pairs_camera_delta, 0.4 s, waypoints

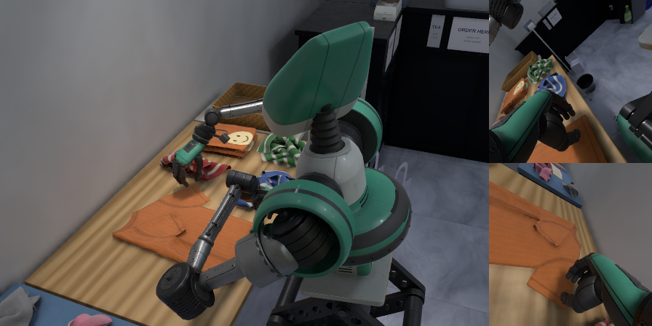R -175 57 1613, 3 83 55, -82 34 -47, 26, tips 15 26 125, 21 68 126, 4 68 125, -13 69 122, -27 70 110. L 60 163 1437, 3 84 55, -47 49 -73, 27, tips 15 -26 124, 21 -67 125, 4 -68 125, -13 -69 122, -27 -70 109. Base. Camera 978, -3 -84 -55

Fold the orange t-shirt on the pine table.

R: position x=+4 y=+32 z=+21 rotation rx=+0.1 ry=-0.1 rz=+0.1 grip=+1 thumb thumb_x=+0 thumb_y=+0 thumb_z=+0 index index_x=+0 index_y=+0 index_z=+0 middle middle_x=+0 middle_y=+0 middle_z=+0 ring ring_x=+0 ring_y=+0 ring_z=+0 little little_x=+0 little_y=+0 little_z=+0 | L: position x=+1 y=+30 z=+20 rotation rx=+0.2 ry=+0.0 rz=+0.0 grip=+1 thumb thumb_x=+0 thumb_y=+0 thumb_z=+0 index index_x=+0 index_y=+0 index_z=-1 middle middle_x=+0 middle_y=+0 middle_z=+0 ring ring_x=+0 ring_y=+0 ring_z=+0 little little_x=+0 little_y=+0 little_z=+0 | base forward=+0 left=+0 turn_left=+0.0
